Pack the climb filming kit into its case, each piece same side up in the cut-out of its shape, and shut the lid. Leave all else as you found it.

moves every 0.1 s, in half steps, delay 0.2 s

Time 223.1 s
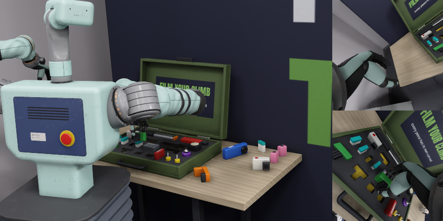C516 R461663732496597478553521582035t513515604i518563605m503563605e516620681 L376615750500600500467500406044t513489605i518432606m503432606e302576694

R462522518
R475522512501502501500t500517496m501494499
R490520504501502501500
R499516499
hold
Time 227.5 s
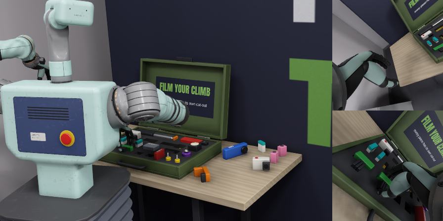C516 R449678737501600500559499581039t513513605i518564605m504565606e502630684 L376614750500600500467500406044t513489605i518432606m503432606e302576694

Rt500497500i500503500
hold
Ri500501500
R500492497
R500464497
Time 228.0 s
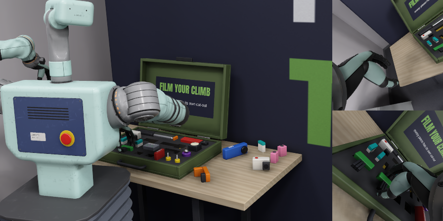C516 R449678737501600500559499581046t513510605i518568605m504569606e502630684 L376614750500600500467500406044t513489605i518432606m503432606e302576694

R503440497t500501500i500499500m500499499
R515446492t500506500i500496500m500498499
R530462486t500502500i500499500m500499500
R552472477
R571480471e564496466
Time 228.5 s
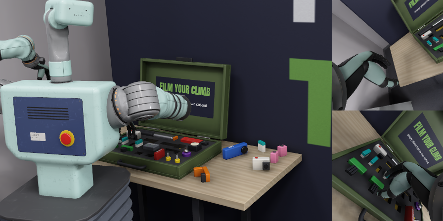C516 R452667736501600500559499581041t513513605i518566605m504567605e506624685 L376614750500600500467500406044t513489605i518432606m503432606e302576694

R585486466e574502454
R594490464
R598494462
R599496464
R599496467499498501500
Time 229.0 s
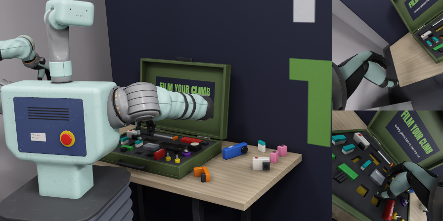C516 R476664727501600501559499581043t513512605i518567605m504567606e527623671 L376614750500600500467500406044t513489605i518432606m503432606e302576694

R601496468
R601496468
R601496471
R600498474
R600498474
